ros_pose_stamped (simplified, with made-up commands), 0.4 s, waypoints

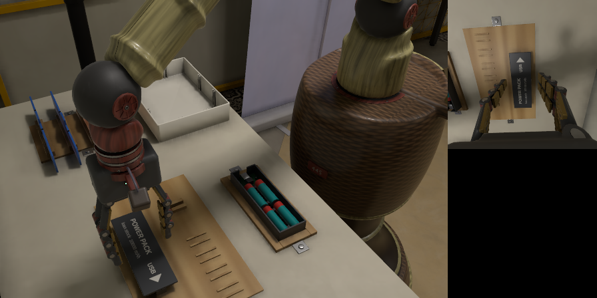R 732 17 77, -2 0 -100, 96 -27 -2, 76. Camera 951 455 650, -53 -56 -64, -73 69 -1
pose: {position: {x: 0.7320, y: 0.0173, z: 0.0765}, orientation: {x: -0.798, y: -0.603, z: 0.005, w: 0.007}}
gripper: {position: 0.0759}

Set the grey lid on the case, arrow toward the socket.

pose: {position: {x: 0.7284, y: 0.0178, z: 0.0375}, orientation: {x: -0.795, y: -0.606, z: 0.005, w: 0.002}}
